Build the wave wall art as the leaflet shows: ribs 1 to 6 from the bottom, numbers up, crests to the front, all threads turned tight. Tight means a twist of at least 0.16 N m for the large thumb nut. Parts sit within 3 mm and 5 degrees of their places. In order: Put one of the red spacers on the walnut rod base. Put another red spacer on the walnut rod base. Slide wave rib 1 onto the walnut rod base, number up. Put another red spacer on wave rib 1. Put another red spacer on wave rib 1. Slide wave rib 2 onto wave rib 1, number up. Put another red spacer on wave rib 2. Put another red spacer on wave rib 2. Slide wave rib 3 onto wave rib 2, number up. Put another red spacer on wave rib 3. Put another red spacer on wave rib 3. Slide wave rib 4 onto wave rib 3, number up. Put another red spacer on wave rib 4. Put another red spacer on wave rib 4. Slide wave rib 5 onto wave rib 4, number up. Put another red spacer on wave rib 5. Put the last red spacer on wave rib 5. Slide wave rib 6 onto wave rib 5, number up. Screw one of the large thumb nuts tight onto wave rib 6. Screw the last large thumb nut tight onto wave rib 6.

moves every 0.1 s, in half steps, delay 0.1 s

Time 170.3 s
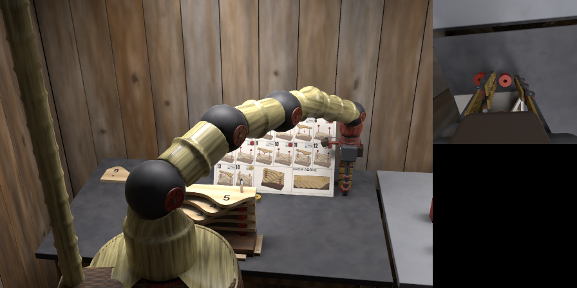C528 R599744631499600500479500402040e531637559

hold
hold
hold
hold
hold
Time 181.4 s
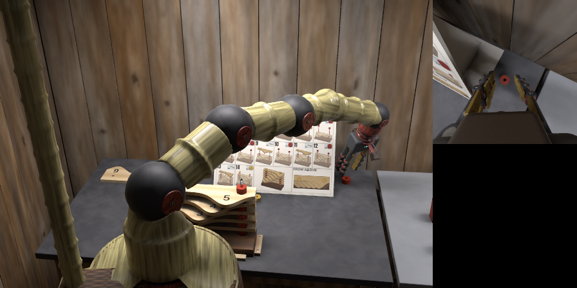C528 R604732644486591540594500534049e538637550

R496494498500500500500
hold
R496502498
R495518496
R495532496
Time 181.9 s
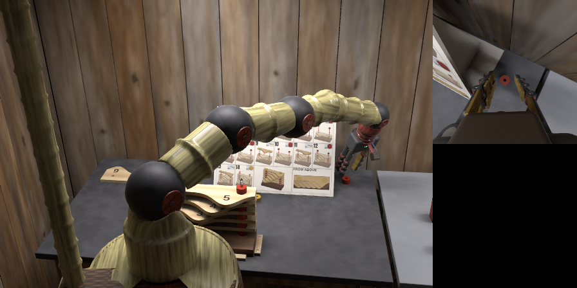C528 R604733644485591540594500534049e538638550

R495534496
R495526496502500499467
R496516498
R495506496
R495502496
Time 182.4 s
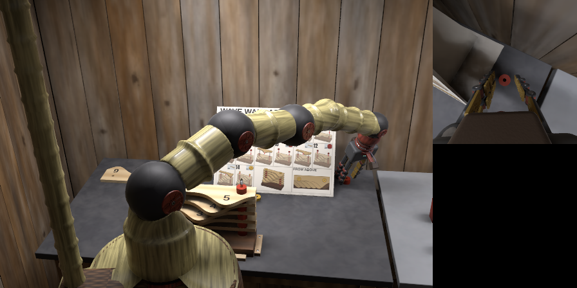C528 R604741644485591540594500534049e538644550

hold
hold
hold
hold
hold
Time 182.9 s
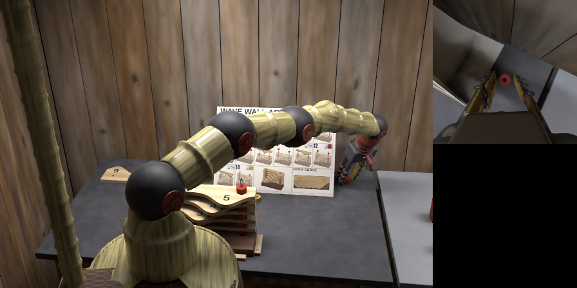C528 R604742644485591540594500534042e538645550

hold
hold
hold
hold
R495492496
